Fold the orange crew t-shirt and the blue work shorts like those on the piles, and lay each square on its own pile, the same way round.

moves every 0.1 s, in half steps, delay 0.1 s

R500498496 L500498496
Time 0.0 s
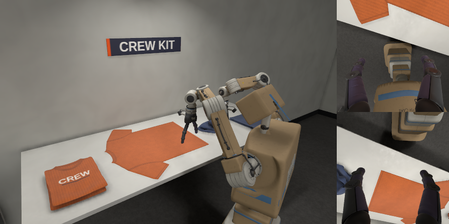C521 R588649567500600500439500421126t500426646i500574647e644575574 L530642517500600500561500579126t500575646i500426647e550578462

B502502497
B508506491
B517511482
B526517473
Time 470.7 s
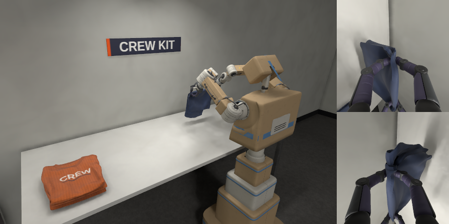C521 R589627703455564562532577444003t500485645i500505645e674572657 L549627677461564566461423552004t500511645i500491644e560573580

R502496496
hold
hold
hold
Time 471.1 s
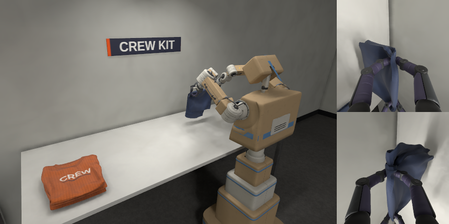C521 R589627703455564562532577444003t500485645i500505645e674572657 L549627677461564566461423552004t500511645i500491644e560573580

hold
hold
hold
hold
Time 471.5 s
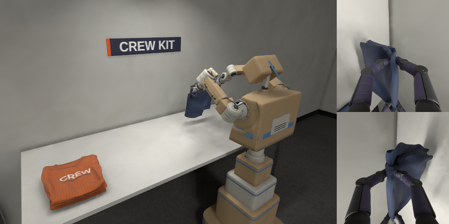C521 R589627703455564562532577444003t500485645i500505645e674572657 L549627677461564566461423552004t500511645i500491644e560573580

hold
hold
hold
hold
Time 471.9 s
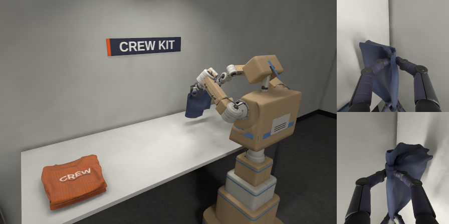C521 R589627703455564562532577444003t500485645i500505645e674572657 L549627677461564566461423552004t500511645i500491644e560573580

hold
hold
hold
hold
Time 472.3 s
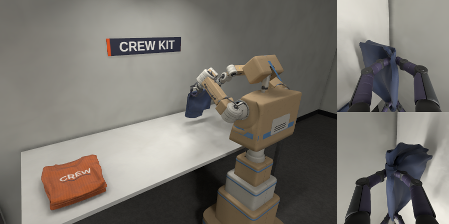C521 R589627703455564562532577444003t500485645i500505645e674572657 L549627677461564566461423552004t500511645i500491644e560573580

hold
hold
hold
hold
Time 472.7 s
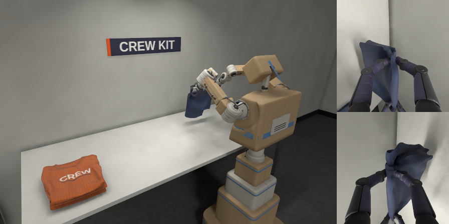C521 R589627703455564562532577444003t500485645i500505645e674572657 L549627677461564566461423552004t500511645i500491644e560573580

hold
hold
hold
hold
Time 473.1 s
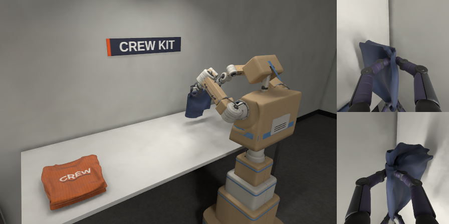C521 R589627703455564562532577444003t500485645i500505645e674572657 L549627677461564566461423552004t500511645i500491644e560573580

hold
hold
hold
B499496500
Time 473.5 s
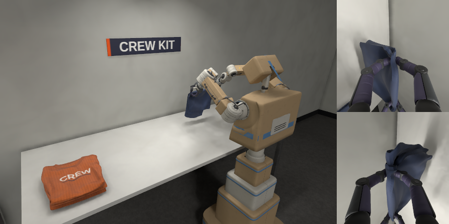C521 R589627703455564562532577444003t500485645i500505645e674572657 L549627677461564566461423552004t500511645i500491644e560573580

B496489500
L506496497 B493481500
B491474499
B488467499
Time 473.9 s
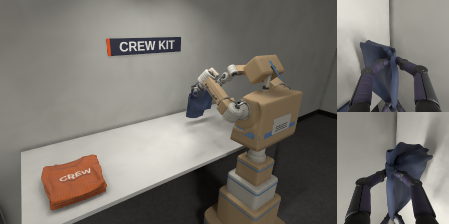C521 R592627704455564562533576444003t500485645i500505645e678572658 L553627678461564566461424551004t500511645i500491644e564573581

B486460499
B484454499
B482450499
B480445498
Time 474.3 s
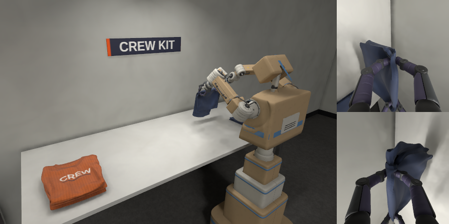C521 R609627709455564562532577444003t500485645i500505645e694572662 L570627683461564566462423552004t500511645i500491644e580573586

B479442498
B477436498
B477435499
B477435498
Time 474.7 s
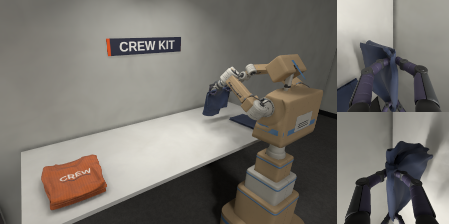C521 R634627715456564562532577444003t500485645i500505645e719572668 L595627689461564566462423552004t500511645i500491644e605573592

B476435498
B477436498
B477435499
B478438499
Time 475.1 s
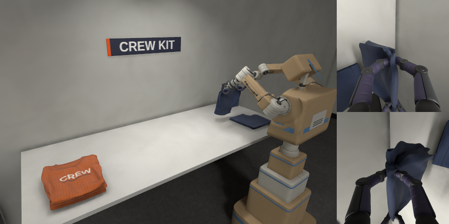C521 R662627722456564563532577444003t500485645i500505645e747572675 L623627697462564566462424552004t500511645i500491644e632573599

B479442498
B480446498
B483452499
B485458499
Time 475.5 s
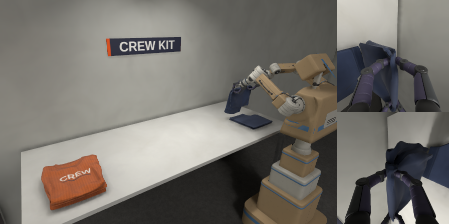C521 R688627729456564563531577444003t500485645i500505645e772572681 L649627703462564567462423552004t500511645i500491644e657573606

B487465499
B489471499
B493478500
B495486500
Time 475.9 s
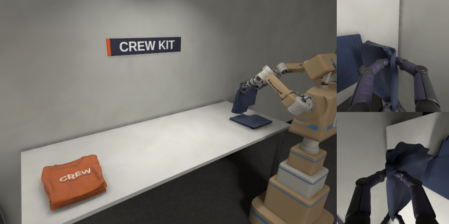C521 R704627732456564563531577444003t500485645i500505645e788572684 L664627707462564567462423552004t500511645i500491644e673573610

hold
hold
L497496494
hold
